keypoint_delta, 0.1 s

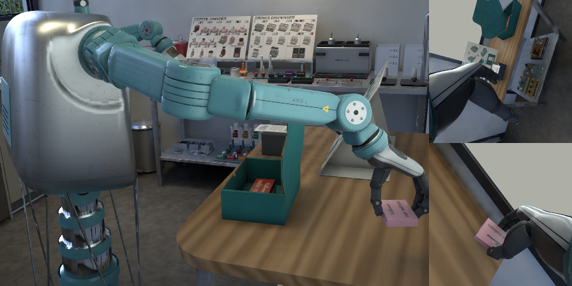R 330 426 857, 1 100 -1, 100 -1 -9, 51, tips 15 13 124, 21 78 125, 4 79 125. L -117 336 1703, 25 94 23, -69 0 73, 92, tips 15 7 125, 21 -100 126, 4 -100 126. Base. Camera 539, -1 31 95, 100 5 0

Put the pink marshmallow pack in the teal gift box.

R448493496513500500483500503t501514499i499491499m500495499 L499500500504500497498500503t500500500m500500500 B500500500
